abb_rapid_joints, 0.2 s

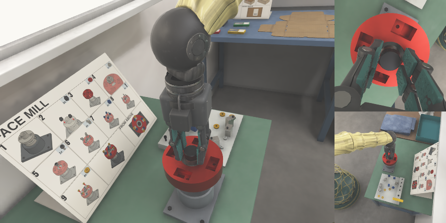R joints 135 -4 38 89 -29 -55 142, 742 135 179, 0 0 -100, -100 5 0, 34. Torso joints 568. Base. Camera 658 434 522, 30 -73 -61, -95 -28 -14
MoveAbsJ [134.8,-3.9,38.2,88.8,-29.5,-55.0,141.8], vmax, fine, tool0;
g_MoveTo 34.2;
Set_torso [568.2];
Set_base [0.0,0.0,0.0];

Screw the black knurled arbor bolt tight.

MoveAbsJ [134.8,-3.9,38.3,88.7,-29.5,-55.3,141.6], vmax, fine, tool0;
g_MoveTo 39.4;
